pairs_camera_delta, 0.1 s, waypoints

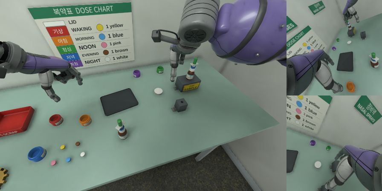R 111 -97 453, 1 68 73, 14 -73 67, 55, tips 15 -1 124, 15 94 126, 6 44 74, -10 40 66. L -240 -20 384, 0 68 74, -50 64 -58, 47, tips 15 -4 125, 15 -89 125, 6 -44 74, -10 -40 66. Base. Head -16 47. Camera 1321, 0 -68 -73

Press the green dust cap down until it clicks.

done
